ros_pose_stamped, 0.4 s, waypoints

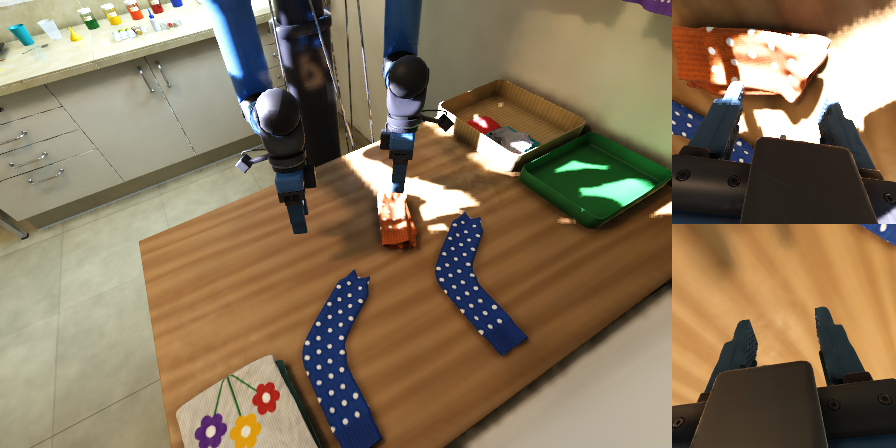R 438 -249 101, 22 -8 -97, 90 -35 24, 54. L 422 3 83, 17 -13 -98, -80 57 -21, 68. Base. Camera 876 -327 601, -60 21 -77, 43 90 -8
right_pose: {position: {x: 0.4377, y: -0.2491, z: 0.1013}, orientation: {x: 0.820, y: 0.560, z: 0.069, w: 0.098}}
right_gripper: {position: 0.0537}
left_pose: {position: {x: 0.4215, y: 0.0033, z: 0.0834}, orientation: {x: -0.456, y: 0.884, z: -0.097, w: 0.046}}
left_gripper: {position: 0.0680}
base: {forward: 0.0000, left: 0.0000, turn_left: 0.000}

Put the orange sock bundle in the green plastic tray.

right_pose: {position: {x: 0.4380, y: -0.2492, z: 0.1011}, orientation: {x: 0.820, y: 0.560, z: 0.069, w: 0.098}}
left_pose: {position: {x: 0.4567, y: -0.0288, z: 0.0763}, orientation: {x: -0.527, y: 0.850, z: -0.020, w: 0.010}}
base: {forward: 0.0001, left: -0.0001, turn_left: 0.000}
